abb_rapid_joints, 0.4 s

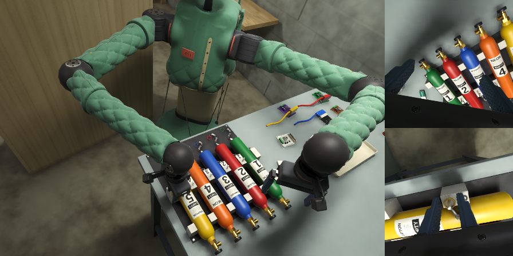R joints 94 14 -88 81 93 -93 -68, 841 113 57, 0 0 -100, -70 -71 0, 27. L joints 113 55 -98 88 103 -101 34, 826 426 222, 0 0 -100, 0 -100 0, 110. Torso joints 456. Camera 1208 184 832, -65 -8 -76, -26 96 12
T_ROB_R: MoveAbsJ [94.0,13.9,-87.9,81.1,92.6,-93.1,-68.2], vmax, fine, tool0;
T_ROB_R: g_MoveTo 26.6;
T_ROB_L: MoveAbsJ [113.2,54.6,-98.0,88.0,102.6,-101.2,33.7], vmax, fine, tool0;
T_ROB_L: g_MoveTo 110.0;
Set_torso [455.7];

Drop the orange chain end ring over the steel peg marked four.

T_ROB_R: MoveAbsJ [96.2,16.7,-86.5,88.0,95.0,-95.0,-64.4], vmax, fine, tool0;
T_ROB_L: MoveAbsJ [113.3,54.6,-98.0,88.0,102.6,-101.2,33.7], vmax, fine, tool0;
